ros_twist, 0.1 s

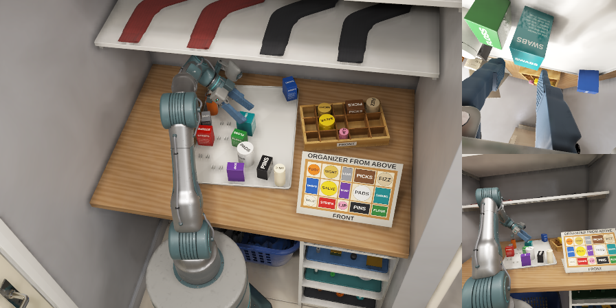R 599 -27 105, -1 -77 -64, 100 -2 0, 59. Base. Camera -626 -467 1526, 56 25 -79, 29 -95 -9

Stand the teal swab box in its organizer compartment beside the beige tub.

twist: {linear: {x: -0.003, y: 0.003, z: -0.050}, angular: {x: 0.00, y: 0.00, z: 0.00}}
gripper: {position: 0.059}
cmd_vel: {linear: {x: 0.000, y: 0.000}, angular: {z: 0.00}}
